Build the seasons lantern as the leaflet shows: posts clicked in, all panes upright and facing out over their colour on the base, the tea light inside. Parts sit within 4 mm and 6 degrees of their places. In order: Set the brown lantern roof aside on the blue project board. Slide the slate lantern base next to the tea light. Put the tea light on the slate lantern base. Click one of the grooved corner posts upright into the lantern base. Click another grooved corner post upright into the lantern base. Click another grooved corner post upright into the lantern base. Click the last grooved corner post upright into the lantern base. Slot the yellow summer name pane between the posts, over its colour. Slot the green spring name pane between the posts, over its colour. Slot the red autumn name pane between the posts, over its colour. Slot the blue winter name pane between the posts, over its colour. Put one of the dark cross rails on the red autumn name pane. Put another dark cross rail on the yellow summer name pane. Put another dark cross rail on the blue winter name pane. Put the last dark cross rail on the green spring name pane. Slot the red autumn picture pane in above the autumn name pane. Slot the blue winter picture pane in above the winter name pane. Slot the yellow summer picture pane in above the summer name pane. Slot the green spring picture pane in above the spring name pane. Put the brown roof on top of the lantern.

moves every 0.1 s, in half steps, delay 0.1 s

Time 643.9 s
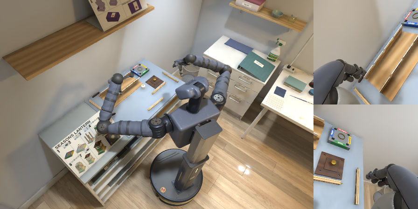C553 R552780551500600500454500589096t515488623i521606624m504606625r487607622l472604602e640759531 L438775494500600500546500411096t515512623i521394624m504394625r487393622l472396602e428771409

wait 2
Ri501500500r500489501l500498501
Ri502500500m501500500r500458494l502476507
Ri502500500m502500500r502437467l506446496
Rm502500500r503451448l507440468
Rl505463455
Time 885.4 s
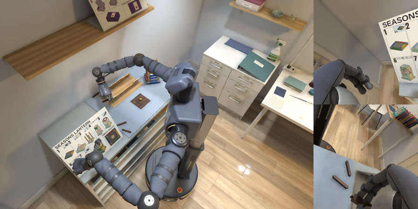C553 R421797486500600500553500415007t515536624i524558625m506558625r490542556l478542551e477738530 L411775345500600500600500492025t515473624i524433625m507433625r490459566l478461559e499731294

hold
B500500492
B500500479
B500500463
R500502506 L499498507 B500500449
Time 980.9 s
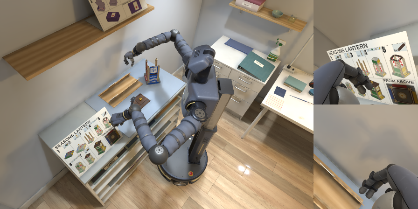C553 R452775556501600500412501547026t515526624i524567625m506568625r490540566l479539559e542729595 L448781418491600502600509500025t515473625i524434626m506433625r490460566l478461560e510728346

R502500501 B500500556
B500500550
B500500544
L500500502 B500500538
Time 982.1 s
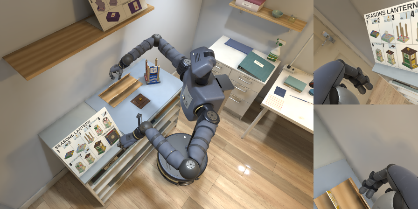C553 R432775519501600500403501523026t515526624i524567625m506568625r490540566l479539559e507729577 L463781383491600499596509526025t515473625i524434626m506433625r490460566l478461560e546728329

hold
R500504500500492498500t500499500i500501500m500501500 L502498486
R498510500500482496500 L503496470500500498500
R496518500500468494500 L507490446500500496500
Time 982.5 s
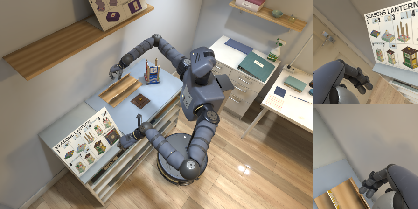C553 R432776519502600500402502519027t515526624i524568625m506568625r490540566l479539559e507729577 L464781382491600499596509526025t515473625i524434626m506433625r490460566l478461560e546728329

R496526498498454492500 L510486426500500494500
R496534498500444490500 L512486408502500494500
R494538498502438490500 L513486398502500492500
R492540498502434490500 L511486402e556502485
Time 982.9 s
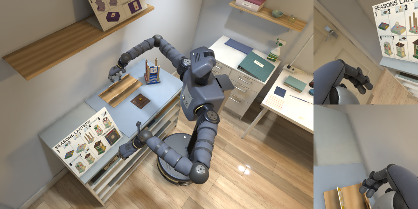C553 R432781519507600501401507490028t515525624i524568625m506569625r490540566l479539559e509731579 L465778368495600499597505526025t515473625i524434626m506433625r490460566l478461560e556729325

R492540498502434490500 L510488414500500494500e546496489
R492542500506434490500 L506490438500500494500
R494542498508434492500 L505494460
R494540496508434492500e469508473 L501498480
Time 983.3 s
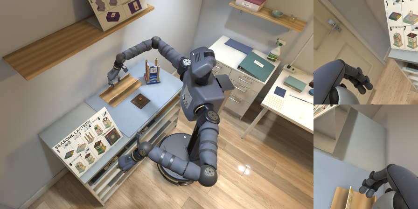C553 R430791518513599510421517441028t515525624i524568625m506569625r490540566l479539559e506734577 L468775349500600500597500526025t515473625i524434626m506433625r490460566l478461560e566729322

R496542498508436492500e465508469
R496542498510436494500
R496542498510434496500
R496540498510434498500
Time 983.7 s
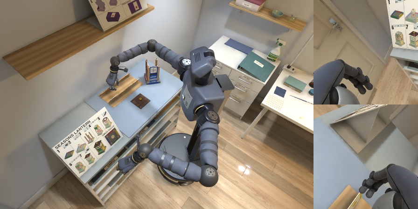C553 R429800518511597522458525413028t515525624i524568625m506569625r490540566l479539559e499737571 L468775347500600500597500526025t515473625i524434626m506433625r490460566l478461560e567729322

R496542498512434498500
R498542498512434500500
R498542498512434500500e471512461
R498542498512436502500e479510467
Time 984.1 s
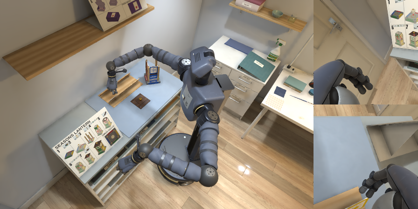C553 R428809518499595533504533406028t515525624i524568625m506569625r490540566l479539559e493741563 L468775347500600500597500526025t515473625i524434626m506433625r490460566l478461560e567729322

R498540498512436504500e479512469
R500542500512434506500e483514474
R500540502510436506500e492514482
R500538502508440506500e494514486
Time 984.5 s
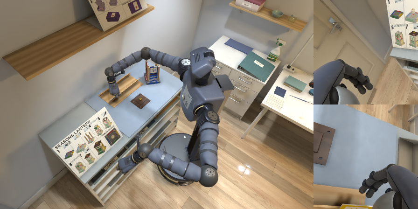C553 R427818518479591536545541421028t515525624i524568625m506569625r490540566l479539559e488744556 L468775347500600500597500526025t515473625i524434626m506433625r490460566l478461560e567730322

R500536502506448506500e496512490
R500528500504462504500
R500516500504478502500
R500508500502490502500
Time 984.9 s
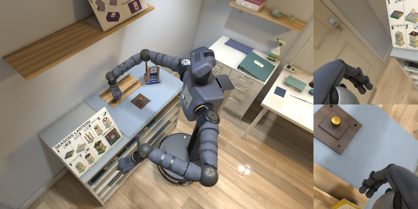C553 R426824518465589530567546442028t515525624i524568625m506569625r490540566l479539559e487746554 L468775347500600500597500526025t515473625i524434626m506433625r490460566l478461560e567729322

R500502500
hold
hold
R496506504t500504500i500495500m500495500
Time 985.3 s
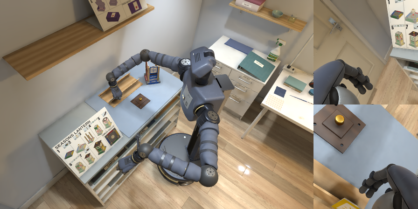C553 R426825518464588530568547444028t515525624i524568625m506569625r490540566l479539559e487747553 L468775347500600500597500526025t515473625i524434626m506433625r490460566l478461560e567729322

R492516506
R490526508t500504500i500494500m500495500
R488532510t500504500i500494500m500495500
R488528510i500494500m500495500
